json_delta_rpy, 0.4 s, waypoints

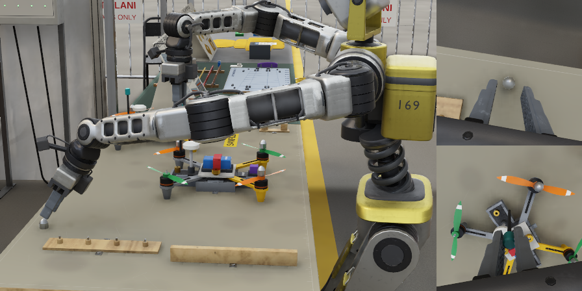R 501 -74 197, 0 0 -100, -15 -99 0, 14. L 679 318 46, 53 5 -85, 10 -100 0, 34. Base. Camera -35 1641 619, 23 -93 -28, -97 -25 0

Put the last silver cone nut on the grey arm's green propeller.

{"right": {"position": {"x": -1.5, "y": 23.6, "z": -8.3}, "rotation": {"roll": 0.0, "pitch": 0.0, "yaw": 0.1}, "grip": 0.00}, "left": {"position": {"x": 16.0, "y": 1.6, "z": -26.2}}}
